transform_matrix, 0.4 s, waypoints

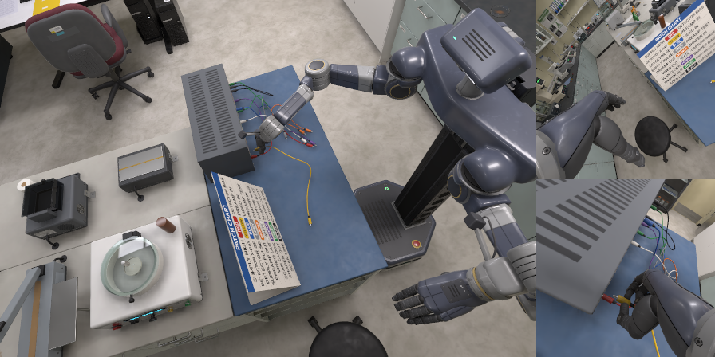R 617 -267 940, 21 20 -96, 0 -98 -20, 1, tips 18 35 106, 19 56 108, 7 45 63, -10 43 56, -22 42 51. L 376 432 1261, 0 0 -100, -100 0 0, 96, tips 15 12 123, 21 -106 124, 4 -106 125, -13 -107 122, -28 -104 102. Base. Camera 639 438 1994, -2 -47 -88, -96 26 -12
right matrix: 0.978 0.001 0.211 0.617 -0.042 -0.979 0.200 -0.267 0.206 -0.205 -0.957 0.940; gripper: 0.001; thumb: 0.018 0.035 0.106; index: 0.019 0.056 0.108; middle: 0.007 0.045 0.063; ring: -0.010 0.043 0.056; little: -0.022 0.042 0.051
left matrix: 0.000 -1.000 -0.002 0.376 -1.000 0.000 -0.001 0.432 0.001 0.002 -1.000 1.261; gripper: 0.096; thumb: 0.015 0.012 0.123; index: 0.021 -0.106 0.124; middle: 0.004 -0.106 0.125; ring: -0.013 -0.107 0.122; little: -0.028 -0.104 0.102
base: 0.000 0.000 0.000

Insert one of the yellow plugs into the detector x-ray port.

right matrix: 0.977 0.001 0.211 0.624 -0.042 -0.979 0.200 -0.267 0.207 -0.204 -0.957 0.940; gripper: 0.000; thumb: 0.019 0.042 0.102; index: 0.020 0.048 0.103; ring: -0.011 0.043 0.056; little: -0.021 0.042 0.051
left matrix: 0.000 -1.000 -0.002 0.377 -1.000 0.000 0.000 0.432 0.000 0.002 -1.000 1.260
